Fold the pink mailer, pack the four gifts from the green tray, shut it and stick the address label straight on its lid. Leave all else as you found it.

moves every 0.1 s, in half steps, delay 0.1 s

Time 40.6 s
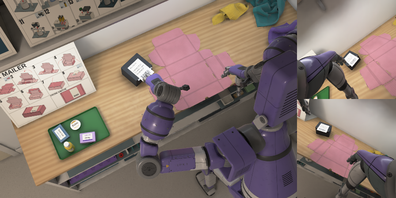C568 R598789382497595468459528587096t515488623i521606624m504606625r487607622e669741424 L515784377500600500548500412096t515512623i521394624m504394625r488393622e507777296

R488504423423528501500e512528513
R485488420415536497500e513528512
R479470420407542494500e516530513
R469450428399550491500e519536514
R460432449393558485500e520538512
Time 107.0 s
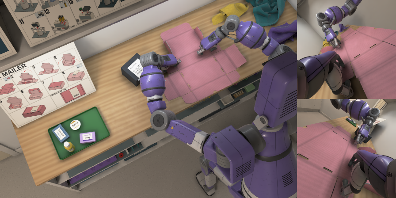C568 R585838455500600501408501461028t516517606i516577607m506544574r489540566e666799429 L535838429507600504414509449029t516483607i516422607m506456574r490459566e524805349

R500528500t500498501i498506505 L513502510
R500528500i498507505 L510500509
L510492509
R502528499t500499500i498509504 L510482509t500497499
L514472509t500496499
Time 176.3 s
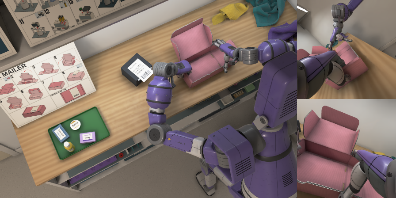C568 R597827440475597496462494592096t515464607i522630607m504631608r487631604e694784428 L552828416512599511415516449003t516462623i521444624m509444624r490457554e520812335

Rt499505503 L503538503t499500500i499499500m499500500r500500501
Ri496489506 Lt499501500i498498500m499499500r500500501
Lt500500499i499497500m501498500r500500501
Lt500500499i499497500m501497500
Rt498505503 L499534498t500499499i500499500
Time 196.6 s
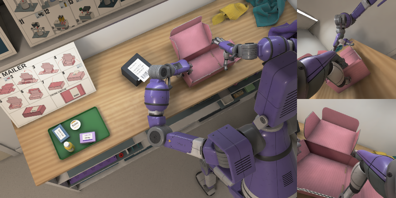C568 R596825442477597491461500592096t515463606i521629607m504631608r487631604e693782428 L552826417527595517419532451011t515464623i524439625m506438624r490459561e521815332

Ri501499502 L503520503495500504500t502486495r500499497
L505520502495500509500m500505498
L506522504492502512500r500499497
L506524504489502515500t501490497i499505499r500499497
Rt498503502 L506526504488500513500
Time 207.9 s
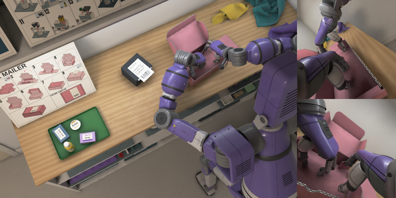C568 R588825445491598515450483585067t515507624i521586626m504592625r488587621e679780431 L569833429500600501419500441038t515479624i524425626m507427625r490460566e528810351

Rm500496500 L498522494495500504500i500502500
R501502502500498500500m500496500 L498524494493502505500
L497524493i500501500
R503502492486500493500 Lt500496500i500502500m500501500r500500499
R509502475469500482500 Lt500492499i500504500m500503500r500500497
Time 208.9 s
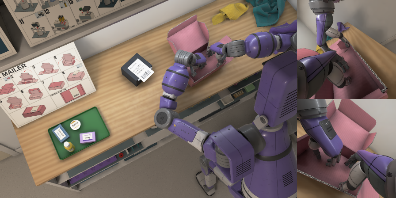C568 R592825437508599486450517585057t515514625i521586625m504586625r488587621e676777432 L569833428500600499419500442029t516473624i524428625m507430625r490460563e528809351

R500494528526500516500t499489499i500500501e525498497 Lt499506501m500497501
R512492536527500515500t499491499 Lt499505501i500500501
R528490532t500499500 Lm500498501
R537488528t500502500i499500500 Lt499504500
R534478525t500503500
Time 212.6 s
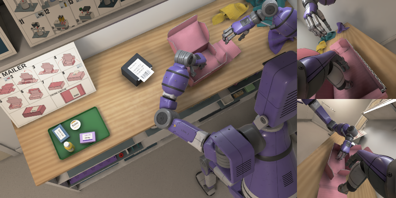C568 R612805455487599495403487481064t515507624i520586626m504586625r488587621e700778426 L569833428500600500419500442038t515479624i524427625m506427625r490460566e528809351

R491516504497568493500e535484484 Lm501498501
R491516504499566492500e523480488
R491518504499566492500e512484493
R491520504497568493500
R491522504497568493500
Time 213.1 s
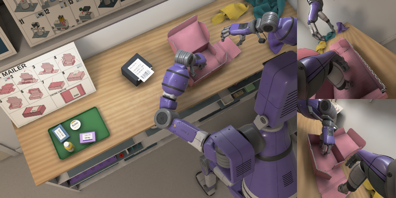C568 R610810456494600500410494542064t515507624i520586626m504586625r488587621e705774423 L569833428499600500419499442038t515479624i524427625m506427625r490460566e528809351

R489526504497568493500
R488532503499566492500
R487554501500550494500
R486570497499532496500e468516513
R482552492499514496500
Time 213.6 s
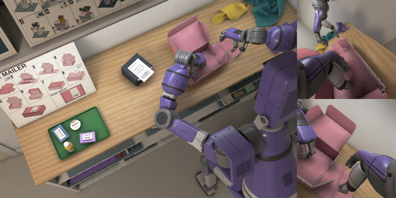C568 R607821455499600500441500581064t515507624i520586626m504586625r488587621e698776427 L569833428499600500419499442038t515479624i524427625m506427625r490460566e528809351

R476522488 Lt500500499m500499502
R473508487
R471502488 Li500501501
R471500488 Lt500500501
R471502486
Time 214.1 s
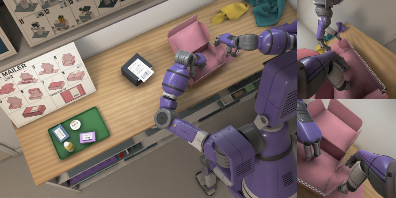C568 R601824451500600500442500581064t515507624i520586626m504586625r488587621e691777429 L569833428499600500419499442037t515479624i524428625m506428625r490460566e528809351

R471502486
R471502486 Lm501497501
R469502482i501500500
R468502480e471494507 Li499499500
R468500480 Lm500497501
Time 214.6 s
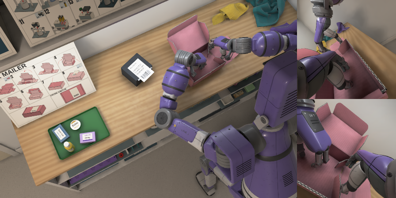C568 R593824447500600500442500581064t514507624i521586626m504586625r488587621e683777431 L569833428499600500419499442037t515479625i524427625m507427625r490460566e528809351

R470500480497500499500
R483504479489500494500t502500500
R496508478481500486500
R501506487485500489500
hold
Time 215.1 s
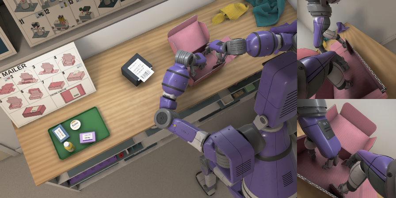C568 R590825441507599490442512581063t515508624i521586626m504586625r488587621e677776432 L569833428499600500419499442037t515479625i524427625m506427625r490460566e528810351

Lt499501500
Rt501499501i500501499
R498502501t501498501
R501502497494500496500 Lt500502500
R502504495491500493500 Lt500502499
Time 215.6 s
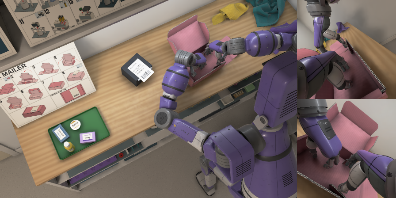C568 R591825440508599488442514581063t516508625i521586625m504586625r488587621e677776432 L569833428499600500419499442037t515479624i524427625m506427625r490460566e528810351

Li499500501
R501502502500500500500
R499498518515500511500t500497499 Lt500499501
R498494533527500519500i500500501 Lt500499501
R513492538521500515500t499498499e536500494
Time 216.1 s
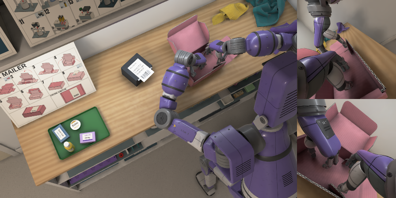C568 R590824443502600496442504581064t516507625i521586625m504586625r488587621e679777431 L569833428500600500419500442038t515480624i524427626m506427625r490460566e528810351

R530492533
R536484531
R532476526t500501500
R526460522
R522450517500496500500 Lt500499500
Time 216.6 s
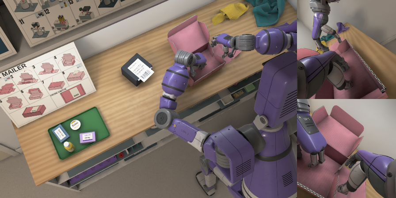C568 R599818450500600500442500581065t515506624i521586626m504586625r488587621e689775430 L569833428500600500419500442038t515480625i524427626m506427625r490460566e528810351

R519462516501474502500
R517478515500448506500
R514486514500436506500e549502483
R514486514501436508500 Lt500499499
R514486514501436508500 Li500500501
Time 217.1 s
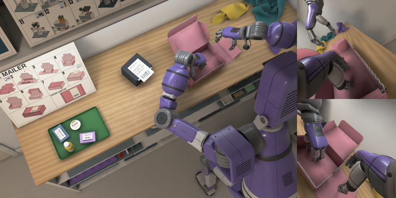C568 R603810454495600500413496549064t515507624i521586626m504586625r488587621e699774426 L569833428500600500419500442037t515479624i523427626m506427625r490460566e528809351

R514488514501436508500 Li500500501
R514486514501434508500 Lt500501500i500500501
R514486514501434508500 Li500499500
R514486514501434508500
R514488514501434508500
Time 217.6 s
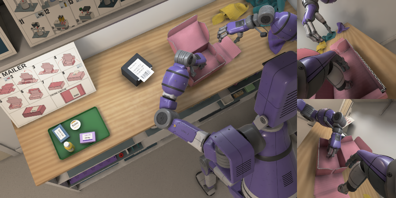C568 R607806457488599496401488491064t515507624i521586626m504586625r488587621e697778427 L569833428500600500419500442037t515479624i524427625m506427625r490460566e528809351

R513488512501434508500e451502517
R512488513500436506500e444494516
R509490512501450504500
R506494509501464504500
R502498506501482502500
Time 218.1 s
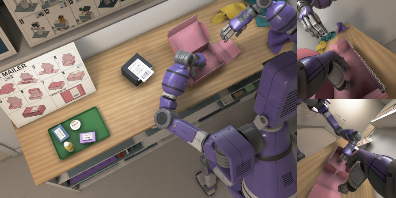C568 R610803459485598490418482445064t515507624i521586626m504586625r488587621e685777430 L569833428500600500419500442038t515479624i524427625m507427625r490460566e528809351

hold
R499502503
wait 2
Rt500498500i500503500m500502500r500499500
Rt500493501i501509501m500507501r500484496
Rt500486500i502512500m501513501r501461479
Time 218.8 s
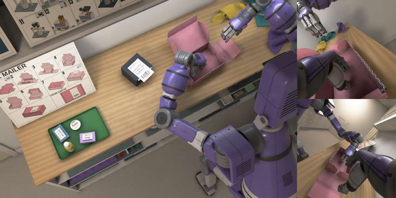C568 R610803459485598490420482443070t515504624i521590626m504589625r488582621e684777431 L569833428500600500419500442038t515479624i524427625m507427625r490460566e528809351

Rt500484499i502515498m502516500r502459459
Rt500488498m502513499r503472455
Rr502491470
Lm500499501
Rr500500494 Lm500499502
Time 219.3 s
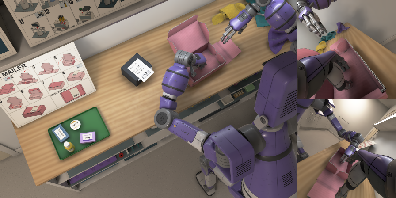C568 R610803459485598490420482443096t515488623i523605624m506606625r490540570e684777431 L569833428500600500419500442038t515479624i524427625m506427625r490460566e528809351

Rr500501496
hold
R501506504t500503501i500493501m500497500r500500499
R517526515497498503500t500508501i500488501m500491500
R536550525494498507500t500512501i500485501m500488500
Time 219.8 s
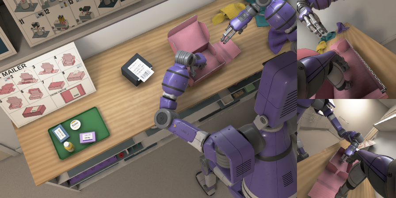C568 R612805460484598489420481443094t515491624i523598625m506602625r490540566e684779431 L569833428499600500419500442037t515479624i524427625m506427625r490460566e528809351

R548582533491500510500t500512500i501488500m500488500
R550606534491500510500t500512500i500488500m500488500 Li499499500
R530600522494500507500t500513500i500488500m500488500e502540495 Lm499498501
R507580506499500503500t500514500i500488500m500488500e502528495
R496548501t500512500i500495500m500488500
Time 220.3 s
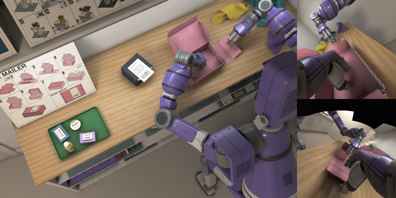C568 R621828465477596483422472444054t515511624i524578626m506582625r490540566e686789429 L569833428499600500419500442037t515479624i523427625m506427625r490460566e528810351

R496516501t500509500i500495500m500495500 L493524499495498504500i500499501
Rt500503500m500495500 Lt500500501m500498502
Rt500502500m500497500
Rt500502500i500498500
R498502501t500501500i501500500 Lm500498502
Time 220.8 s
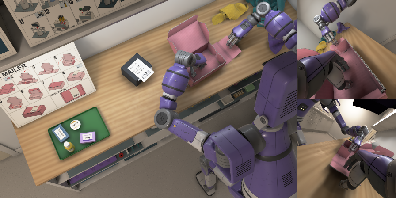C568 R621830465477596484422472444039t515519624i523573625m506574625r490540566e686790429 L569833428499600500419499441037t515479625i523427625m506427625r490460566e528810351

R490504496t500505499i500498499m500497499r500500499
R480504488t500501500i500501500m500499500r499500500
R478500487r499500500 Lt500501500i500499501
R481492490m500501501r500500501
R484472491498502501500r501500500
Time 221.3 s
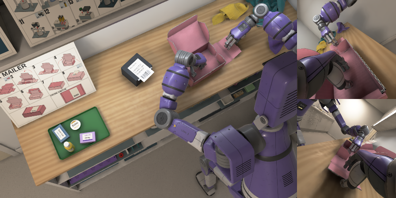C568 R617829463478596484422472444037t515521624i524573625m506573625r490540566e687790429 L569833428499600500419499441037t515479625i524427626m506427626r490460566e528810351

R483452490497500503500 Lm500498501
R475442486496500506500 Li500498500
R467440481496500506500
R462442476496500506500t499500500e499478503
R457448474496500506500 Lm500498501
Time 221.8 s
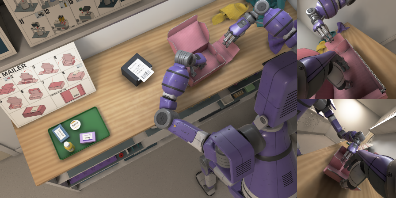C568 R610814457474595481423468445039t515519624i524573625m506573626r490540566e687786429 L569833428499600500419499441037t515479625i524427625m506427625r490460566e528809351

R451454470 Lt500500499
R445462466t500502500
R445472466t500503500
R451482468
R468492480 Lt500500501
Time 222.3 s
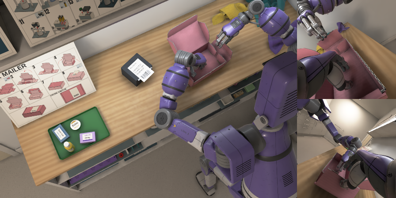C568 R597805448472594480423466446038t515519625i524573625m506573626r490540566e682784431 L569833428500600500419500441037t515479624i524427625m506427625r490460566e528810351

Rt500503500
hold
Rt500503499
R503504507i500497500m500497500
R529514525t500501500i500495500m500495500e513496499
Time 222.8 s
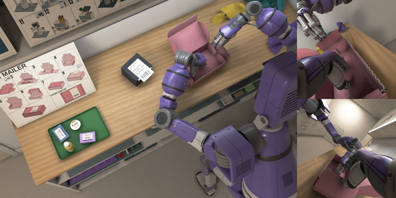C568 R596805448472594480423466446036t515522624i524573625m506572626r490540566e682784431 L569833428499600500419499441037t515479625i524427625m506426625r490460566e528809351

R559522545i500495500 Lt500501500i500499501
R573508553501500497500t500507499i500498499m500498499r500500499 Lm500499502
R574494555503500492500r500500498
R575492558505500491500t501510498i500497499m500497498r500500498
R577502558505500491500t501507499m500496499r500500498
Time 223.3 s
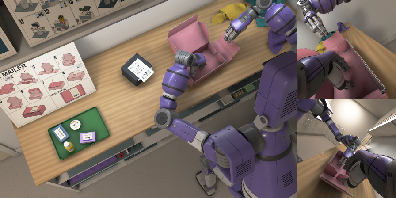C568 R614806461475595482422469445024t515529623i524568624m506568624r490540564e686782430 L569833428500600500419500441037t515479624i524427626m506427625r490460566e528810351

R562510546504500494500t501506499i499496500r500501498e501484502
R543516532t500497501i500502501m500502501r500500502
R525524520t499493502i500502501 Li500498501
R512532513
R502540506 Lm500498501
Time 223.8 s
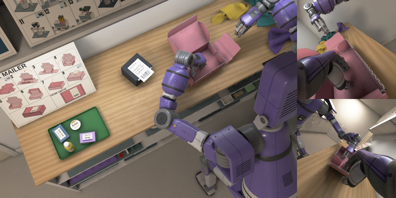C568 R625810469477596484422472445025t515527624i523567625m506567625r491540566e686781430 L569833428500600500419500441037t515480624i524427626m506427626r490460566e528810351

R498544501
R496538501
R496526501 Li500498500
R496514501
R499506503
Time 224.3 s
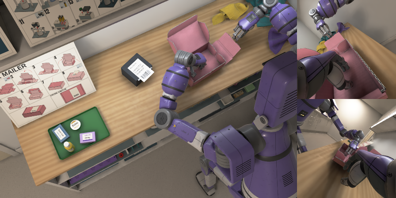C568 R625818468477596484422472444026t515526625i523567625m506568625r491540566e687785430 L569833428500600500419500441038t515480624i524427625m507427625r490460566e528810351

Li500498500
hold
R496502501
R490506496497498503500 Li500498501
R478506487494498507500
R460484475493500509500
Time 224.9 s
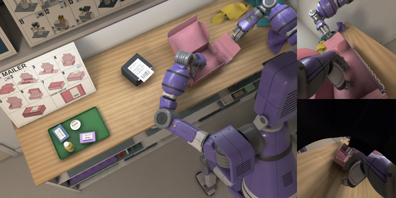C568 R623819467475595482423469444025t515526625i523567625m506566624r491540566e686786430 L569833428499600500419499441038t515480624i524427625m507427625r490460566e528810351

R445462466493500509500m500501501e503492501
R445462464491500510500m500502501 Lm499498501
R451476468492500512500 Lt499500500
R462500474490500513500m501502501
R468516480489500515500 Li500498501m500499501
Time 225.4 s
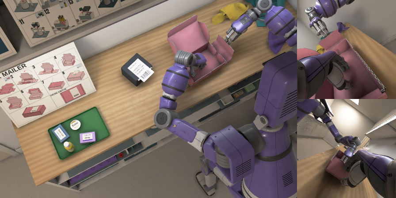C568 R610812458466591475426458447026t515526625i523567625m506567625r491540566e687787429 L569833428499600500419499441038t515479624i524427625m506426625r490460566e528809351

R478528487489500515500
R486532493489500515500
R490530496490500513500
R490526496492500512500
R484518493m499500501
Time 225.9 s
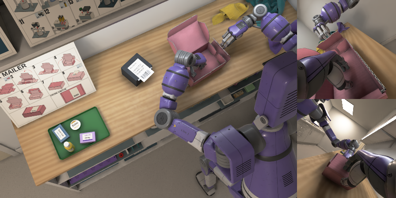C568 R606817454454582467433443452026t515526625i523567625m507568625r491540566e686795428 L569833428500600500419500441038t515480624i524427625m506427625r490460566e528809351

R481510490
R478504487m499500500 Lt500499500
R478502489
R481502490
R484504493i501501501
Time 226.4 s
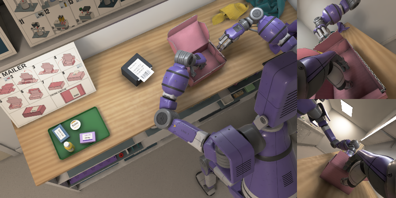C568 R601818451453582467433443452025t515526625i523566625m506567625r491540566e685796428 L569833428500600500419500441038t515479624i524427625m506427625r490460566e528809351

R489508494i501502501
R487512494i501504501m501501500
R490516496i501505501
R489518494i501506501m501502501
R489520494i501507502
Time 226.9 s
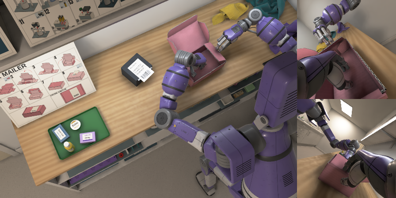C568 R599819450453582467434442453024t515526625i524564625m506566625r491540566e685797428 L569833428500600500419500441037t515480624i524427625m506427625r490460566e528809351

R487522494m500502501e496500501
R489524494
R490524496i499498499m500504502 Lm500500501
R492522497502498495500i499497499m500501502
R493520499505500491500i499497499
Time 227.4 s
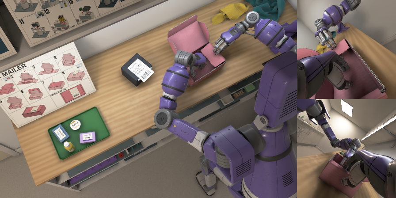C568 R597822448454582467434443452029t515526625i524570626m507571626r491540566e684797428 L569833428500600500419500441037t515479624i524427625m506426625r490460566e528810351

R493518499508500488500
R493518499511500485500i500497500m500497500
R490514496512500482500i500496499m500497499
R489512494512500480500m500497499
R493508499507500486500m500497499 Lt500500499
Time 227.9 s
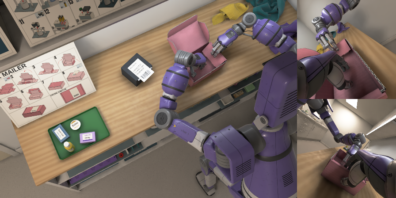C568 R595825447465590474427457447027t515526625i524567625m507568626r491540566e683795429 L569833428500600500419500441037t515479624i524427625m506427625r490460566e528810351

R496506501504500494500 Lm501500501
Ri499498500 Li499498500
Lt500501500
Rt501508498i499497499m499495498 Lt500500501
R500510504501500497500t502524492i499490497m499488495r500500498
R502514506503500497500t504538484i498483494m499482492r500500497
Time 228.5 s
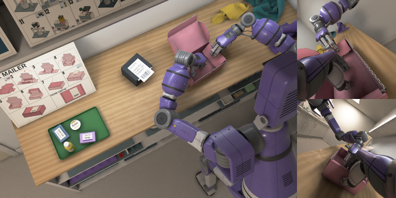C568 R595825447467591476426459446024t515527624i523566625m506566625r491540566e683794429 L569833428499600500419500441037t515479624i524427625m507427625r490460566e528810351

R501516504503500497500t505539481i498481493m499481491
R499514503503500497500t504534484i498483494m499483492r500500497 Li500498501
R499518503504500494500t504532485r500500497
R499520503504500490500t504529486i498484494m500484493 Lm500500501
R496524501507500486500t503526489i498485495m500485494r500500497 Lt500501500
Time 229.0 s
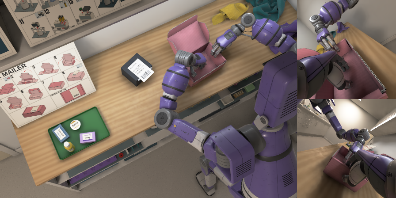C568 R596827447470593479425464445012t515536622i523563624m505563624r491540561e683793429 L569833428499600500419499441037t515479624i523427625m507427625r490460566e528809351

R496526500512500480500t502521491i498488496m500488495
R496530500513500478500t503521491i499490497m500489496r500501497 Li500498501m500500501
R496534501513500478500t502519493i499492498m500491497e491486504
R499534503509500484500t502518494e494488502
R501534502504500490500t502519493r499501499e496498501
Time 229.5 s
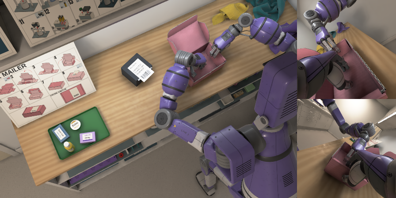C568 R596827447484598489421481442013t516535622i523563624m506563623r491541557e681788430 L569833428499600500419500441038t515479624i523427625m506427625r490460566e528809351

Lm500500501
Rt502521492i499490497m500489497r499501499
R501532504t503524490i499488496m500487496r500501499 Li501498501
Rt503525489i498487496
R501530504t504529486i498485495m499484494
R501522504t504532484i497483494m499483493
R501512504t504533483m499482492
R501504504497500499500 Li501498500
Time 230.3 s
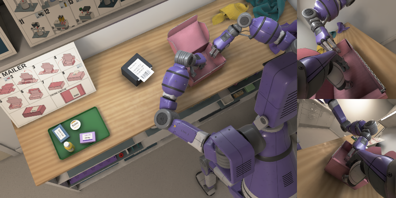C568 R596827447486599490420483442013t516536622i523564624m507563624r490543556e681788430 L569833428500600500419500441038t515480624i523427626m506427626r490460566e528810351

R503498503495500504500
R503492503492500507500
R504488505491500510500 Lm499500501
R501484504493500509500 Lt500499500
R501482504497500508500t505535481i498480492m497479491
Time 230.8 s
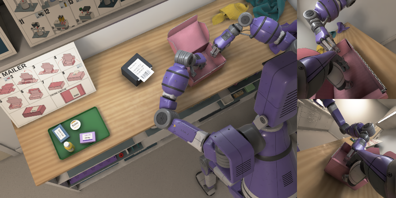C568 R596827448481597485422475443012t516536622i522563625m508563624r490543556e682790430 L569833428499600500419500441038t515480624i524427625m507427625r490460566e528809351

R501484504498500505500
hold
Rt506537480i499481493
Lm499499501
hold
hold
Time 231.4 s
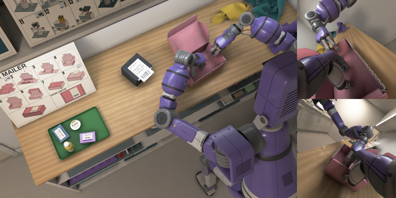C568 R596826447479596483423473443011t514535623i522561625m499561625r490543556e682790430 L569833428499600500419500441037t515479624i524427625m506427625r490460566e528809351

R500498506502504499500 Lt499501500
R500508504503502497500m506480489 Li500499501m500499501
R500516504506502493500
R500524504507502491500
R500530504508502488500
R500534504507502486500t506537480m506482491 Lt500501500i501499501
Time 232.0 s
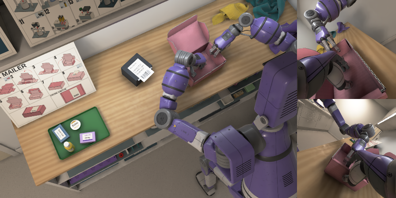C568 R596827447482598488422478442011t514535623i522561625m499561624r490543556e681789430 L569833428499600500419500441038t515479624i523426625m506427625r490460566e528809351

R500534504504502488500 Lm501500501
R501534504
R503534503
Lt500499500i500499501
Rt503529487i499486495m498485494
R503526501t501510497i500495499m499495499
R503518501t500499500i499500500m500501500 Li501500500
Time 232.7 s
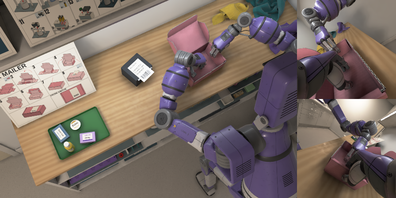C568 R595827448485598491420483442012t516535623i523562624m507562624r490543556e681789430 L569833428500600500419500441038t515479624i524427626m506427626r490460566e528810351

R503510501t500499500i499501500
R503502501499500498500t500498500i499501500m501501500
R503490503493500509500t500498500i500501500m500501500 Lm500499500
R501484504485500521500e512508497
R502488506481500527500i500500499m500500499
